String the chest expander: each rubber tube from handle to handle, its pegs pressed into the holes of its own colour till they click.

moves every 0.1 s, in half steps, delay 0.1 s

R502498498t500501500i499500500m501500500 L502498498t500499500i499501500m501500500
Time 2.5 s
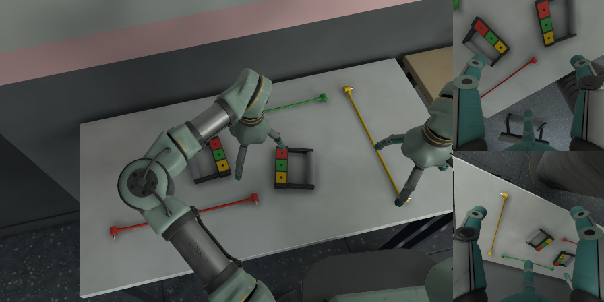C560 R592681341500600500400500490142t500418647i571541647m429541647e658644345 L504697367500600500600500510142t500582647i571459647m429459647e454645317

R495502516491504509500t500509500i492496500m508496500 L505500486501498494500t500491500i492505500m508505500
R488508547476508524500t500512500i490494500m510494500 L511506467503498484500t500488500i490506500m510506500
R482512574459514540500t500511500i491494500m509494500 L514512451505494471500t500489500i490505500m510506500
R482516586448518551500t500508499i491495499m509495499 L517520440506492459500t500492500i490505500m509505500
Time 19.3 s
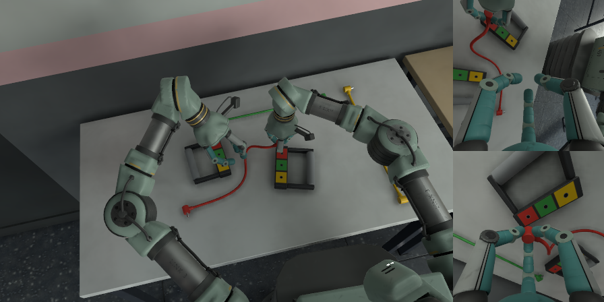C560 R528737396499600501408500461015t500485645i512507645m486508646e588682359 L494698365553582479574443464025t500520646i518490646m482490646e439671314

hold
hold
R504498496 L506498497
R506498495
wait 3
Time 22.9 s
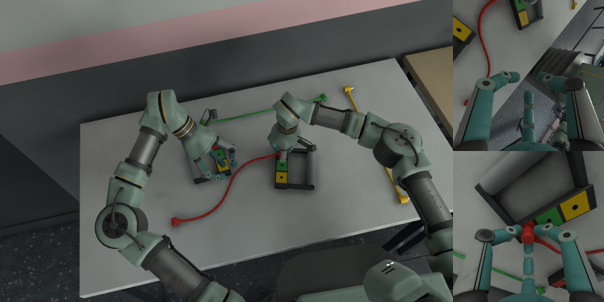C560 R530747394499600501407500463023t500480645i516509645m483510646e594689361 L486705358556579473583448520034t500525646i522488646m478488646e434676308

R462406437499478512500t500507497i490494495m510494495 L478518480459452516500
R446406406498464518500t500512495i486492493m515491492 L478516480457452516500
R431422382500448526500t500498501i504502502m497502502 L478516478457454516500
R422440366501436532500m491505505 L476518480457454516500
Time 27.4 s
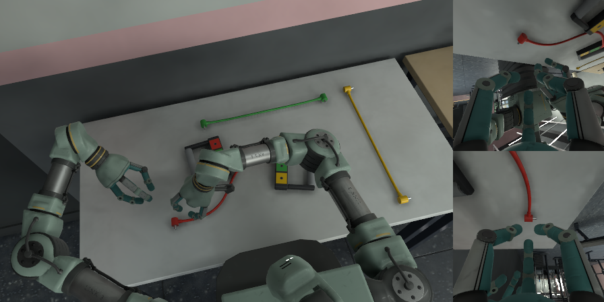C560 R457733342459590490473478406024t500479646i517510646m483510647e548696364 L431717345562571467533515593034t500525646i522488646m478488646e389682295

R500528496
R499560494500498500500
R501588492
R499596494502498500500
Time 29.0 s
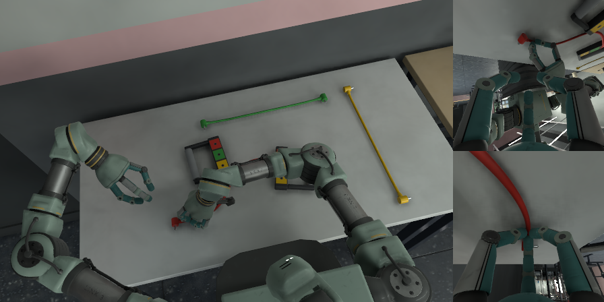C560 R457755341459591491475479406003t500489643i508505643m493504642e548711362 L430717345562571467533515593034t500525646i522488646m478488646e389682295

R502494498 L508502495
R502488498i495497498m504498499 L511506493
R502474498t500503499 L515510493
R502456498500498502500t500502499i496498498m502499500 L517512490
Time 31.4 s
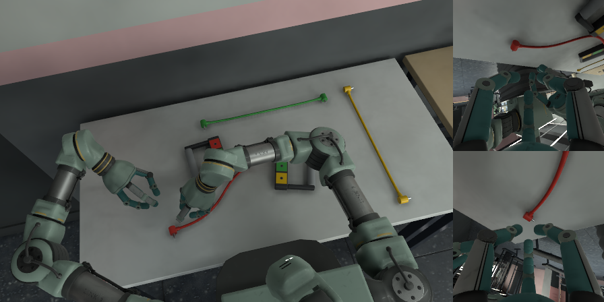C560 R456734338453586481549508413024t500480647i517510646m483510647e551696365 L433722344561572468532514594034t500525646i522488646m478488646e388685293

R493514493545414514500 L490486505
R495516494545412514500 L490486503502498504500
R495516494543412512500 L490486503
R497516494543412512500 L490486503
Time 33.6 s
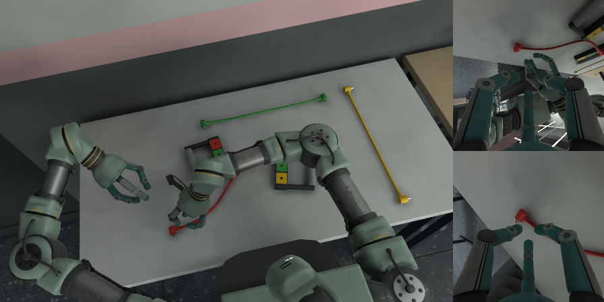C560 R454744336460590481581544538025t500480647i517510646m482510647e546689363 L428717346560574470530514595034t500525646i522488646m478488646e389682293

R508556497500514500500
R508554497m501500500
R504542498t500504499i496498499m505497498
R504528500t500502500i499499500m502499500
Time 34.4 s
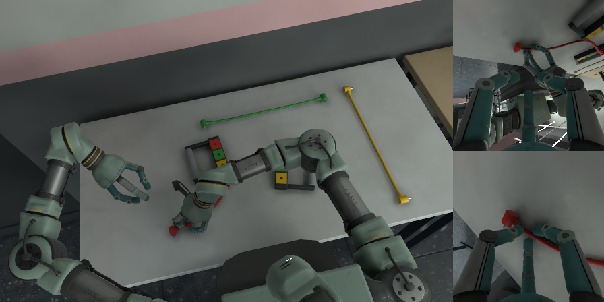C560 R454754336459590484584544532017t500482646i515508645m486507645e547696363 L428717346560574470530514595034t500525646i522488646m478488646e389682293

Rt500505500i498500501m502499501
Rt500505500i497500501m503499501
Rt500505500i497500501m503499501
Rt500505500i497499501m503499501
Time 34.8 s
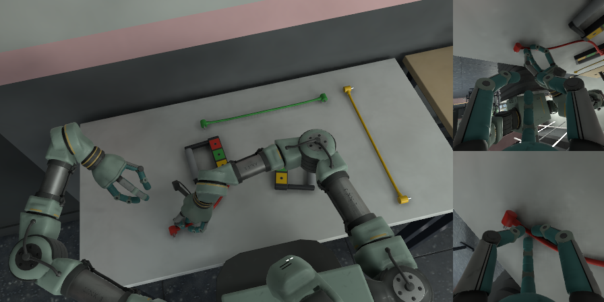C560 R454754336459590484584544532012t500486647i513506646m488506646e546696363 L428717346560574470530514595034t500525646i522488646m478488646e389682293

Rt500505500i497499501m504499501
Rt500505500i496499501m504499501
Rt500506499i496499500m505499500
Rt500507499i494498499m506498499
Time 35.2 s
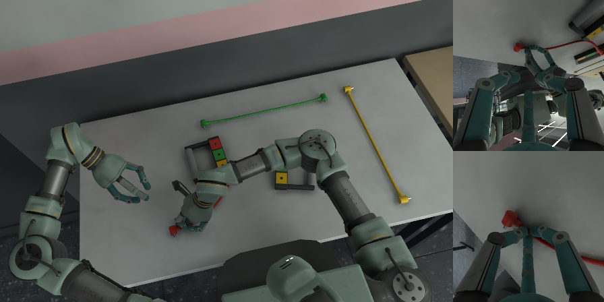C560 R454754336459590484584544532005t500490647i511505647m491504647e546696363 L428717346560574470530514595034t500525646i522488646m478488646e389682293

Rt500507499i498500499m503500499
Rt500504498i495499498m505498498
R502504498t500508496i490496496m510495495
Rt500511494i486493493m514493492
Rt500512493i485493492m515492491
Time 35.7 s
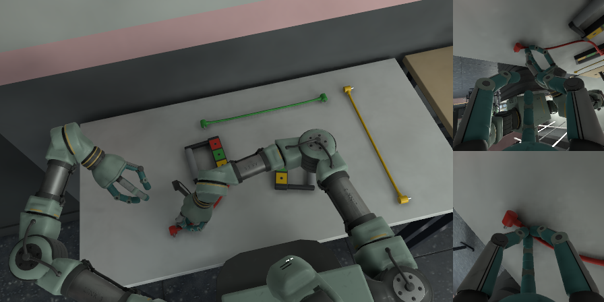C560 R454754336459590484584544532002t500492648i510504647m492504648e546696363 L428717346560574470530514595034t500525646i522488646m478488646e389682293

L504498498
R502498498 L506502495
R502490498 L508508495
R502476498t500510495 L509512493
R502458500 L511516493
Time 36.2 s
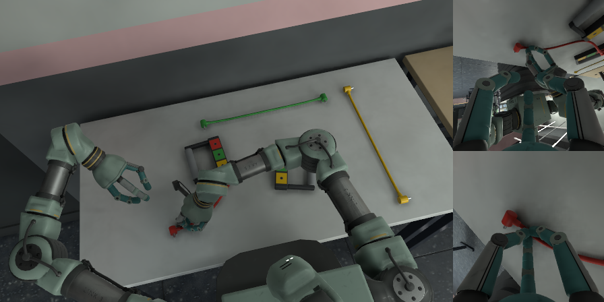C560 R455754336459590484584544532000t500495646i509503647m492503648e547696363 L428718346560574470530514595034t500525646i522488646m478488646e389682293

R504436502496498504500 L513516491500502500500
R505416508493498511500 L515514491
R505404514489496515500 L515514493
R506404522488494519500 L515514493
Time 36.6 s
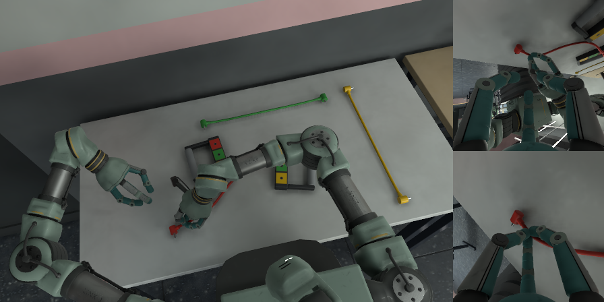C560 R454746337458589482583546532000t500495646i509503647m492503648e548692364 L429721345560574470530514594034t500525646i522488646m478488646e388684293

R506418528489494517500 L513514493
R507440532491496515500 L513512493
R506462524
hold
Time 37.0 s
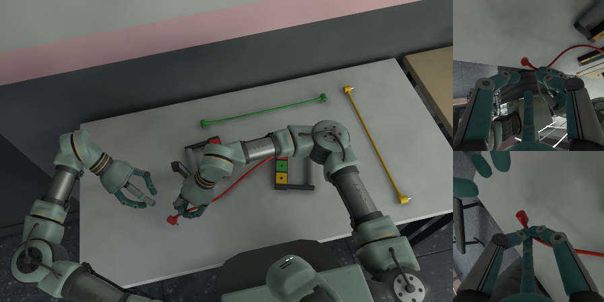C560 R455733340451584476577555532000t500495646i509503647m492503648e553689365 L431723344560574470530514594034t500525646i522488646m478488646e388685292

L504500496
hold
hold
hold
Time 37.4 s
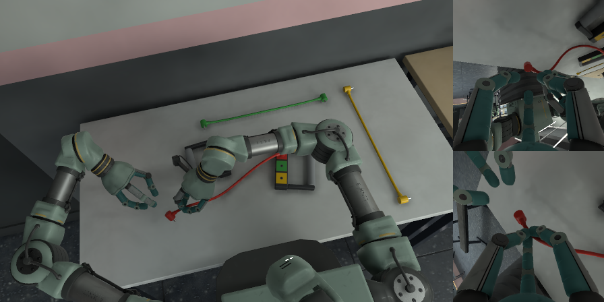C560 R455731342449582475576557531000t500495646i509503647m492503648e555689366 L432724344560574470530514594034t500525646i522488646m478488646e387686292

hold
hold
hold
hold
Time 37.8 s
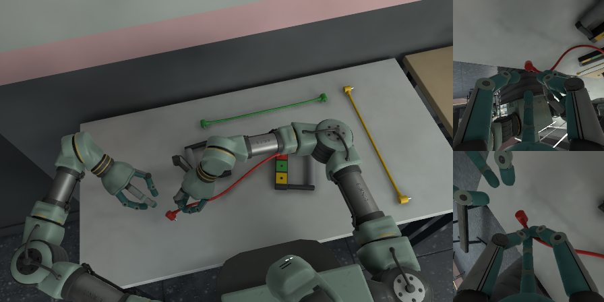C560 R455731342449582475576557531000t500495646i509503647m492503648e555689366 L432724344560574470530514594034t500525646i522488646m478488646e387686292

hold
hold
hold
hold
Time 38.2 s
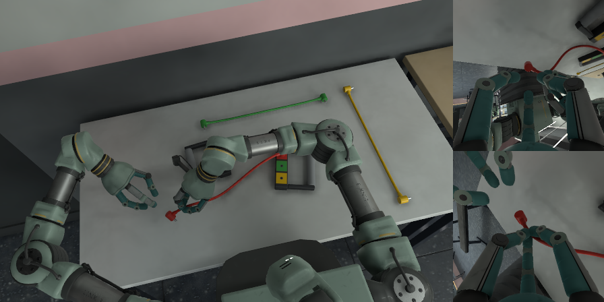C560 R455731342449582475576557531000t500495646i509503647m492503648e555689366 L432724344560574470530514594034t500525646i522488646m478488646e387686292

hold
hold
hold
hold
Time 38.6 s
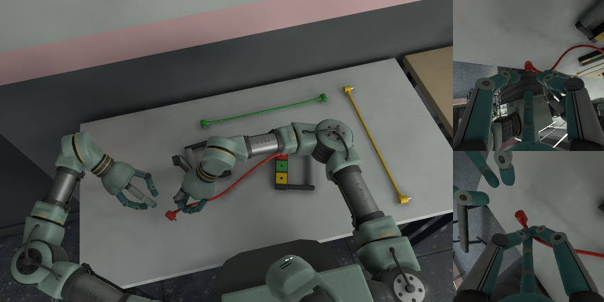C560 R455731342449582475576557531000t500495646i509503647m492503648e555689366 L432724344560574470530514594034t500525646i522488646m478488646e387686292

hold
hold
hold
hold
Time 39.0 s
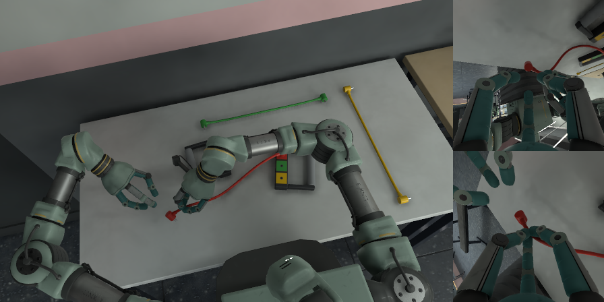C560 R455731342449582475576557531000t500495646i509503647m492503648e555689366 L432724344560574470530514594034t500525646i522488646m478488646e387686292

hold
hold
hold
hold
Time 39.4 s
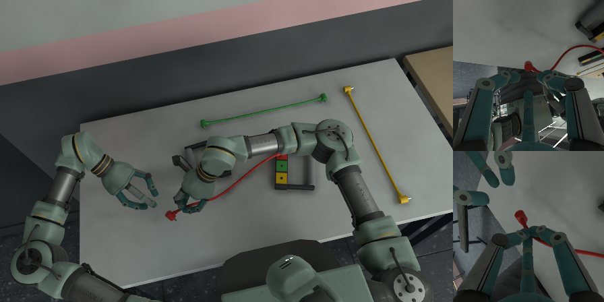C560 R455731342449582475576557531000t500495646i509503647m492503648e555689366 L432724344560574470530514594034t500525646i522488646m478488646e387686292

L523522492500510498500
L541546486498518496500
L555564481496520496500
L556564477498516496500
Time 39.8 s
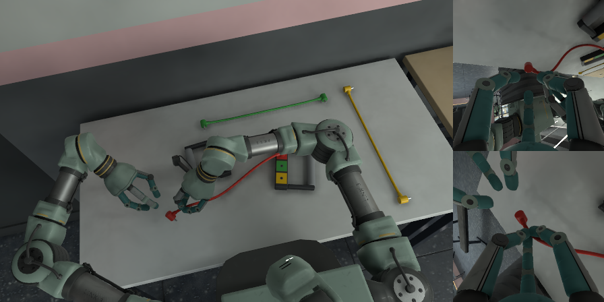C560 R455731342449582475576557531000t500495646i509503647m492503648e555689366 L434727343560573467534514593034t500525646i522488646m478488646e388687293

L548554476498510498500
L538540479
L525524484
hold
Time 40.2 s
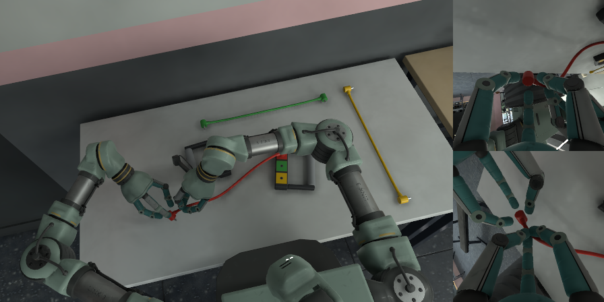C560 R455731342449582475576557531000t500495646i509503647m492503648e555689366 L441736340558572462541515590034t500525646i522488646m478488646e388692294

hold
Lt500497500i497502500m503502500
Lt500489500i490505500m510506500
Lt500489500i490505500
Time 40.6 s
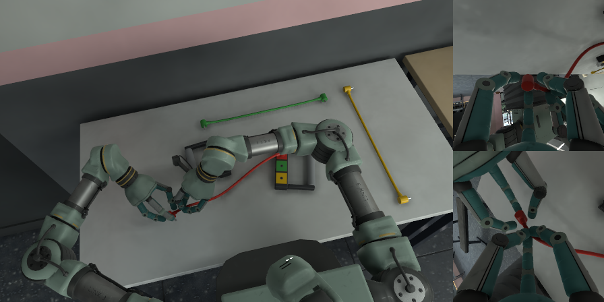C560 R455731342449582475576557531000t500495646i509503647m492503648e555689366 L443738339558572462541515590033t500524646i521488646m479488646e388694294

Lt500497500i497501500m503501500
Lt500491495i487508492m513507492
Lt500479486i472517478m528516478
Lt500468477i462522463m538522463
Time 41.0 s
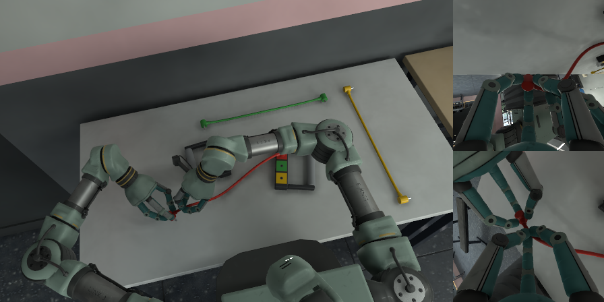C560 R455731342449582475576557531000t500495646i509503647m492503648e555689366 L443738339558572462541515590018t500516646i515491646m485492646e388694294

Li462521465m538521465
Lt500470479i463521466
Li464521467
Lt500471480
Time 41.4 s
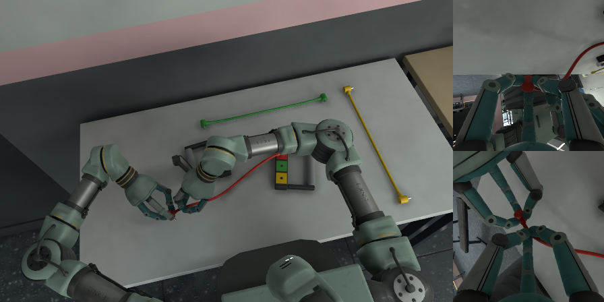C560 R455731342449582475576557531000t500495646i509503647m492503648e555689366 L443738339558572462541515590014t500514644i513492645m486492645e388694294

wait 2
Rt500507496i488495493m513494493
Rt500500498i494499496m506498496
Rt500492500i502503499m497503499
Rt500489500i504505499m494505499
Ri504505500m495506499
Rm496504500
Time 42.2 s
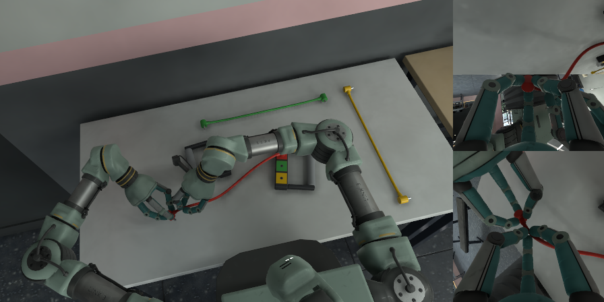C560 R455731342449582475576557531007t500489646i511505646m490505646e555689366 L443738339558572462541515590014t500514644i514492645m486492645e388694294

Ri502501500
hold
R512488501t500496500i504502500m496502500
R527472508
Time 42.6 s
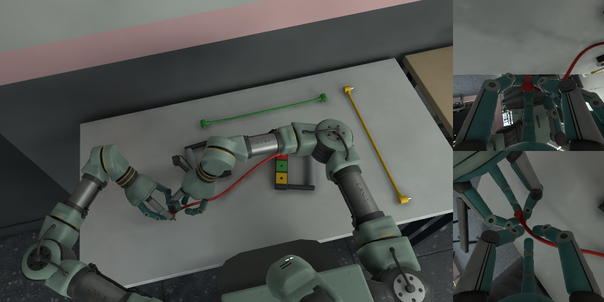C560 R455731342449582475576557531016t500484646i514508646m486508646e555689366 L443738339558572462541515590014t500514644i514492645m486492645e388694294

R552454516 L509492515504502502500
R580442523e569478512 L520482546509504507500
R603436527 L538474585517508515500
R621434529 L556470613526512522500
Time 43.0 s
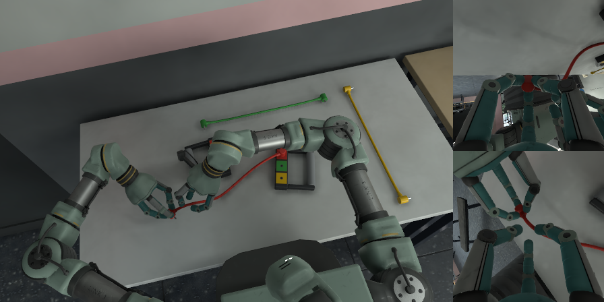C560 R461726344449582475576557531024t500480646i518510647m482510646e560686367 L443737341557573462541514590014t500514644i514492645m486492645e389693296

R631438531 L570472632535516529500
R633442528 L581476639539520535500
R627448525 L585480641542522540500
R614456520 L587484641542524542500
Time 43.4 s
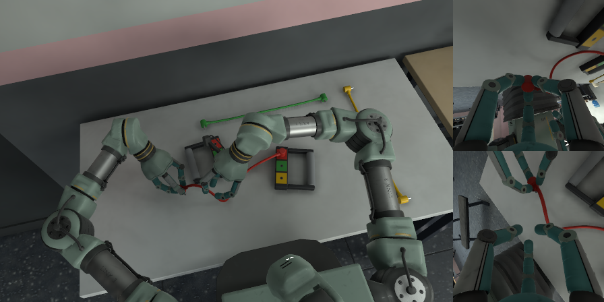C560 R480717350449582475576557531025t500480646i518510647m482510646e579682368 L452734360544585470547506588014t500514644i514492645m486492645e400687312

R590468516 L587488639540526545500
R557480509 L586492637538526543500
L582500629534522539500
R510494499 L575504618529520534500
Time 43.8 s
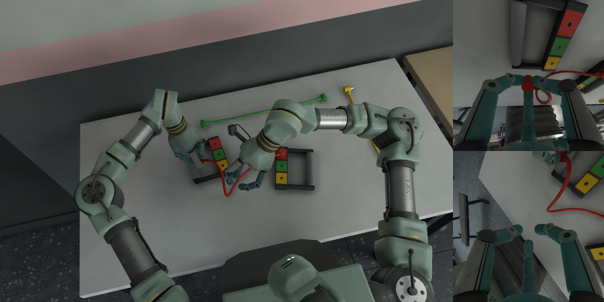C560 R495711353449582475576557531025t500480646i518510647m482510646e593680366 L464733383520597485558500582014t500514644i514492645m486492645e419679329

L561512599522514526500
L547522576516512521500
L530524550
L518518526507504507500
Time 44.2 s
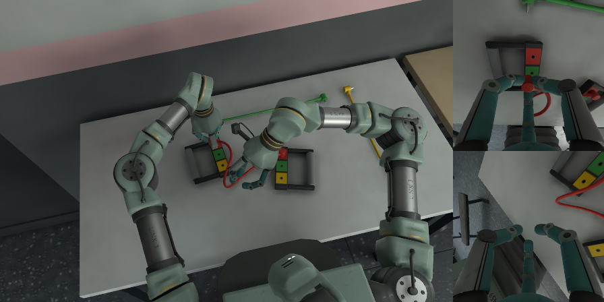C560 R496711353449582475576557531025t500480646i518510647m482510646e594680366 L474734400504600496565500576014t500514644i514492645m486492645e439676339

hold
hold
hold
hold
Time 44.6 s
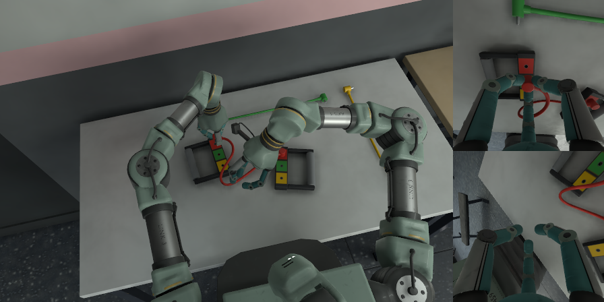C560 R496711353449582475576557531025t500480646i518510647m482510646e594680366 L476737404501600499566500575014t500514644i514492645m486492645e444678341

Li463520467m537522465
hold
hold
R498498498 L496496496
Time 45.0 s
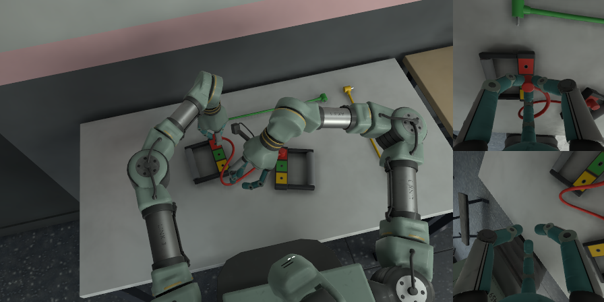C560 R496711353449582475576557531025t500480646i518510647m482510646e594680366 L476737404501600499566500575014t500514644i513492645m486492645e444678341

hold
hold
hold
L500498496
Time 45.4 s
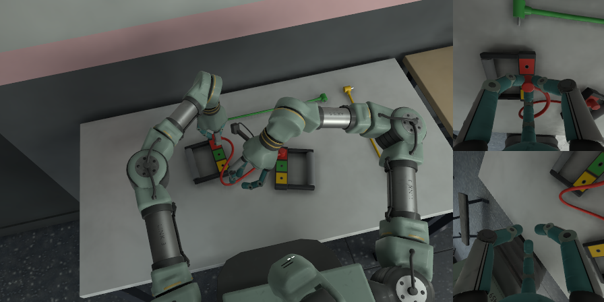C560 R496711353449582475576557531025t500480646i518510647m482510646e594680366 L476737404501600499566500575014t500514644i513492645m486492645e444678341

hold
R500498496
L500500498
L496512502500498502500
L493524509
R500498498 L493532509
L493532507502498500500
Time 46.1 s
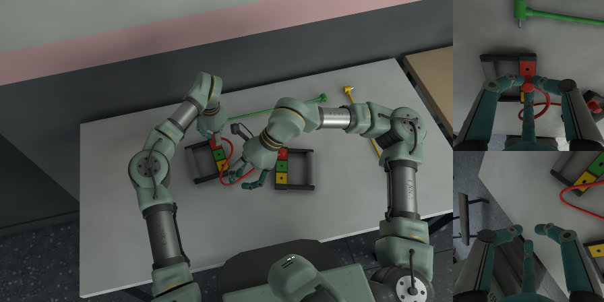C560 R496711353449582475576557531025t500480646i518510647m482510646e593680366 L475739405500600499566501575014t500514644i513492645m486492645e444679341

L496526502
L498518498
L500512496
L500512496
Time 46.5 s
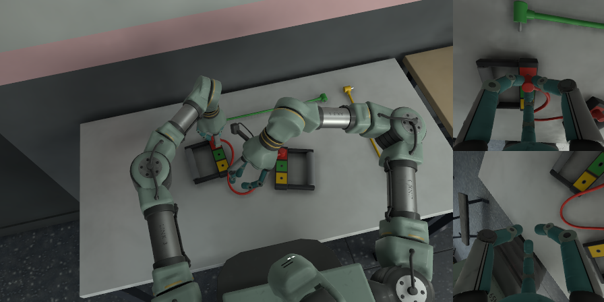C560 R496711353449582475576557531025t500480646i518510647m482510646e593680366 L475743406500600500565500576014t500514644i513492645m486492645e444682342

L500512496
L500516496
L500522496
L500530498
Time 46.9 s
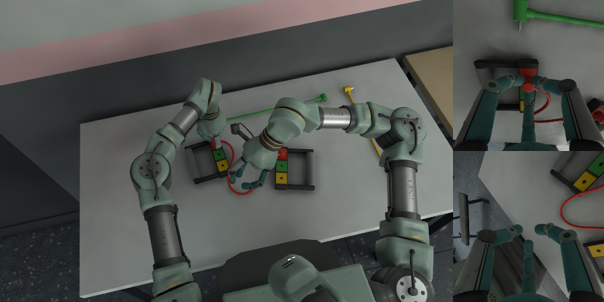C560 R496711353449582475576557531025t500480646i518510647m482510646e593680366 L475745406500600500565500576014t500514644i513492644m486492645e444683342

L500536498
L500536498
L500536496t500471480i464522467m537521466
L498536496
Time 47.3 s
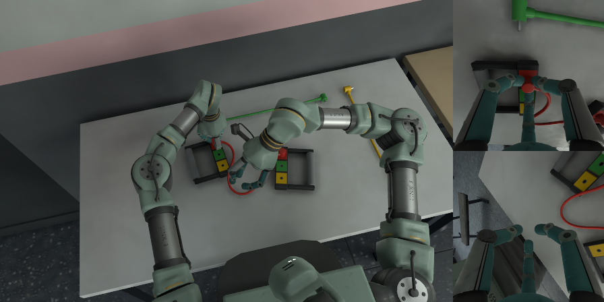C560 R496711352449582475576557531025t500480646i518510647m482510646e593680366 L475746406500600501565499576014t500514644i513491644m486492645e444684342

hold
hold
L500526496
hold
R501500506 L500524496t500477486i471517478m530517477
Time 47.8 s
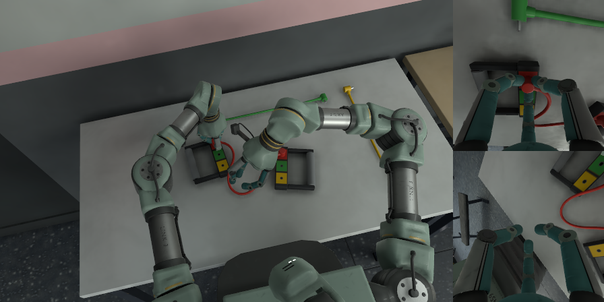C560 R496711352449582475576557531025t500480646i518510647m482510646e593680366 L475748406500600501565499576014t500514644i513492644m486492644e444685342

R509504533502502498500 L500512496t500492496i489507494m512507494
R520510568504506498500 L500502496500500500500t500501500i500500501m500500501
R533516605508510497500 L500498496t500502500i501499500m499499500
R542520629510514495500 Lt500503500i502499500m498499500
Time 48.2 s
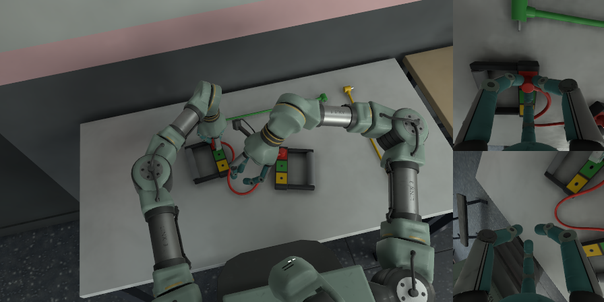C560 R497712358449583477577556531025t500480646i518510647m482510646e594680366 L475747406500600501565499576018t500516644i515491645m485491645e444685342

R547522642512520495500 Lt500503500i503499500m498499500
R549522644514522495500 Lt500503500i502499500m498499500
R549524646516524495500 L502490496
R549526648518526494500 L501482494t500502500i501499500m498499500
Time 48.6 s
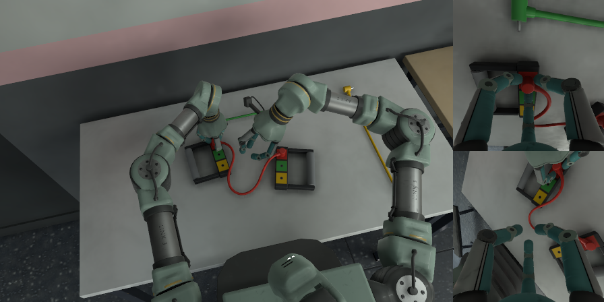C560 R504716381449585486581553526025t500480646i518510647m482510646e598680365 L475748406500600501565499576024t500519644i517490645m482490645e443684342

R549530648518526494500 L505454490500504496500t500504501i503498501m497499501
R547532648518526494500 L511424483499510488500t500504502i504498501m497498501
R547534646516526495500 L520406472500524472500t500504502
R547536644516526497500 L527404460500540456500i502499501m498499501
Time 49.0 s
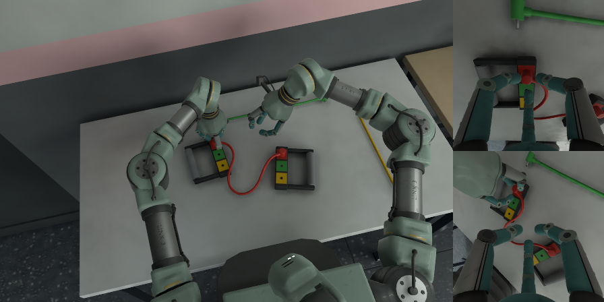C560 R512721405451587500585548519025t500480646i518510647m482510646e599681365 L476741405503600501567497574030t500523646i520488646m480488646e442681341

R544540639514524497500 L532416451501550444500
R542544629514520497500 L534430449504554435500t500501500
R534548609512516497500 L536444449508556433500i501500500
R528550586 L538452448514554431500
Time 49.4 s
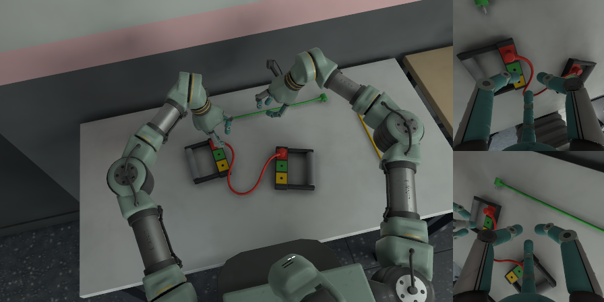C560 R519727427453587512588546512025t500480646i518510647m482510646e594683366 L482728398531595497580475555034t500525646i522487646m478488647e433679337

R519538553506508499500 L539456446520552430500
R510520527504504500500 L541460442524548430500
R505506508 L545464438528544429500
L548466435530542429500
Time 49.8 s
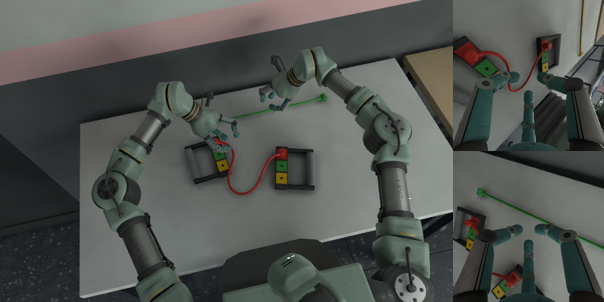C560 R522733436454587516589545509025t500480646i518510647m482510646e589687368 L489722390562578493576442528034t500525646i522487646m478488647e423687332

L554470431532536433500
L556472431531530439500
L543478446522520456500
hold
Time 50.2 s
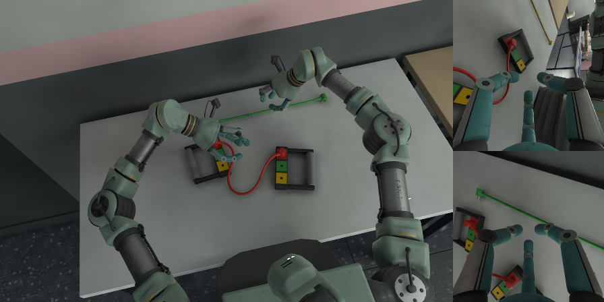C560 R521733436454587517589545509025t500480646i518510647m482510646e589687368 L498717380584554489554416503034t500525646i522487646m478488647e416701327

hold
hold
hold
hold
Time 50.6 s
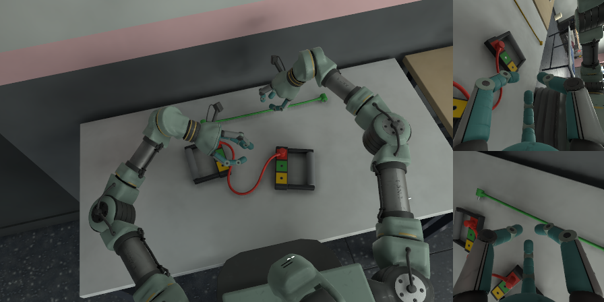C560 R522733436454587517589545509025t500480646i518510647m482510646e589687368 L500715378587548488548412499034t500525646i522487646m478488647e414706325

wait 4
R502496496 B501501505
B503505519
B505511537
B507515552
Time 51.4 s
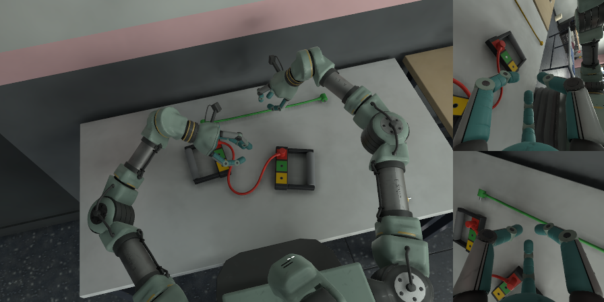C560 R518733436453587516588545511025t500480646i518510647m482510646e586687369 L497715377587548490548412500034t500525646i522487646m478488647e412706323

B508517558
B508516555
B506513543
B503507524
